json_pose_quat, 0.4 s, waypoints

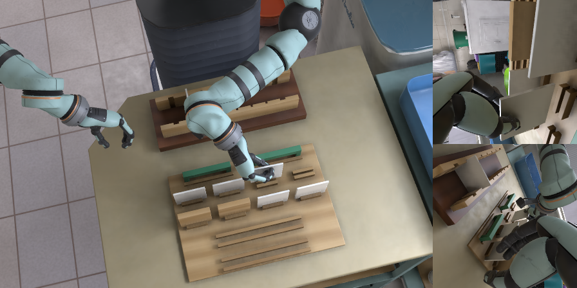R 463 -266 165, 34 -2 -94, 9 100 1, 26, tips 13 20 105, 18 58 106, 4 59 105. L 578 42 101, 3 69 -72, -100 5 0, 0, tips 13 -33 105, 17 -46 105, 3 -45 104. Base. Camera 974 -102 1232, -39 4 -92, 22 97 -5
{"right": {"position": [0.463, -0.266, 0.165], "rotation": [0.173, 0.043, 0.984, -0.005], "gripper": 0.026, "thumb": [0.013, 0.020, 0.105], "index": [0.018, 0.058, 0.106], "middle": [0.004, 0.059, 0.105]}, "left": {"position": [0.578, 0.042, 0.101], "rotation": [0.270, -0.640, 0.671, 0.258], "gripper": 0.000, "thumb": [0.013, -0.033, 0.105], "index": [0.017, -0.046, 0.105], "middle": [0.003, -0.045, 0.104]}, "base": [0.000, 0.000, 0.000]}

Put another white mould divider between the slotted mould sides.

{"right": {"position": [0.463, -0.265, 0.165], "gripper": 0.027, "thumb": [0.013, 0.019, 0.105], "middle": [0.004, 0.058, 0.105]}, "left": {"position": [0.555, 0.026, 0.140], "rotation": [0.303, -0.541, 0.754, 0.217], "thumb": [0.012, -0.046, 0.100], "index": [0.017, -0.037, 0.102], "middle": [0.004, -0.040, 0.102]}}
